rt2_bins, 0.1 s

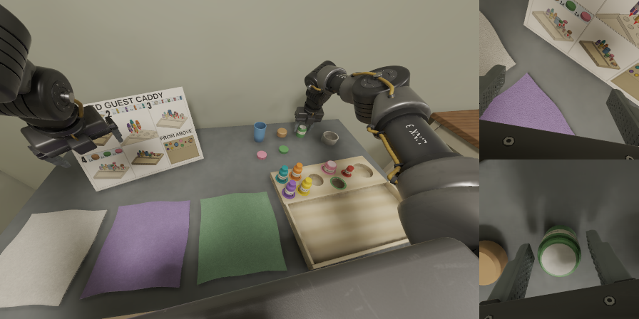R 705 -450 41, 17 -5 -98, -26 -97 0, 58. L 482 285 264, 40 28 -87, 57 -82 0, 110. Base. Head -11 49. Camera 127 -16 553, 65 -13 -75, -20 -98 0

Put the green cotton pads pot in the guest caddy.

0 128 128 128 128 128 128 121 128 128 128 128 128 128 0 128 128 128 128 128
